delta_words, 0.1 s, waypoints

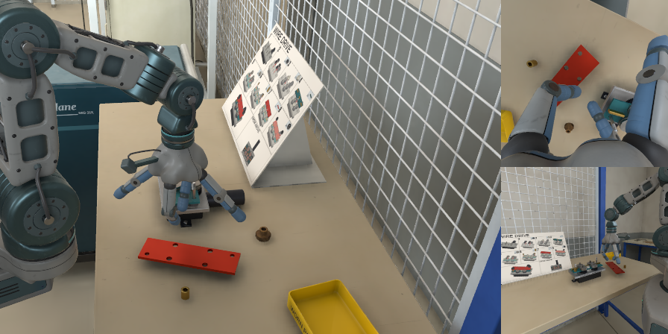R -104 675 869, -1 100 1, 22 0 98, 23, tips 0 -21 157, 124 0 138, 0 21 157, -124 0 138. Base. Camera 773, 3 54 84, 100 -6 0

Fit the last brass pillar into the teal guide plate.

R right 18 down 32 near 91 tipaway 0 close 1t500500500i499500501m500500500r500500500 B500500500
